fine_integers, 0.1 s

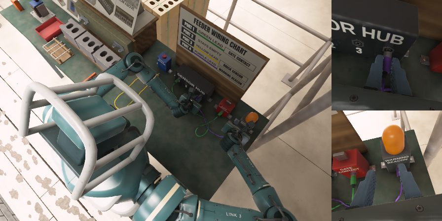R 530 -264 162, 75 1 -66, 1 -100 0, 38. L 561 -7 60, 81 0 -59, 0 -100 0, 14. Base. Camera 57 -216 1071, 30 26 -92, 66 -75 0
52981,-26408,16246,-28583,-118,-12945,3760,56143,-714,5973,-28011,19,-14187,1361,0,0,0

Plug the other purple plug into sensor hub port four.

52988,-26441,16223,-28584,-118,-12940,3760,56846,-754,5969,-27986,24,-14243,0,4,2,1
